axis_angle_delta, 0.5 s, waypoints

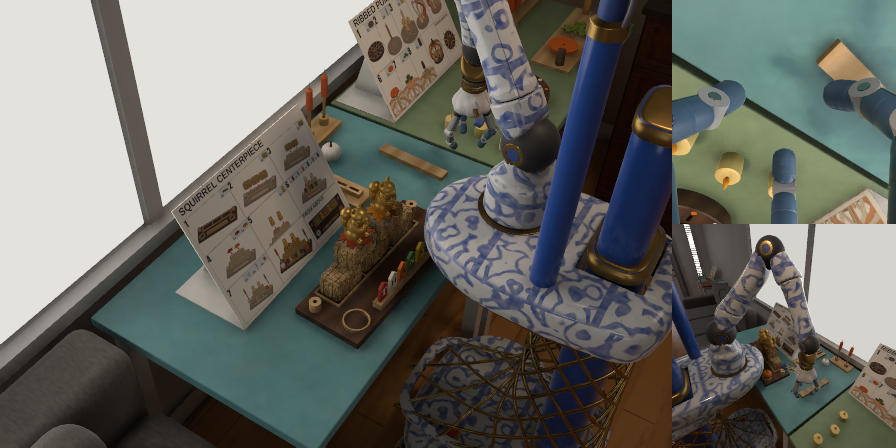R 291 -251 114, 1 0 -100, 99 12 1, 57, tips 0 -37 147, 32 18 147, -31 18 147. Base. Camera -291 1207 1320, 40 -60 -70, -84 -55 -1

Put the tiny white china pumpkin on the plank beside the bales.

position: 1.5 0.6 0.8; rotation: -0.52 0.86 0.00 0.5; gripper: 6.1; thumb: 0.0 -0.2 0.0; index: 0.0 0.0 0.0; middle: -0.2 0.1 0.0
base: 0.0 0.0 0.0
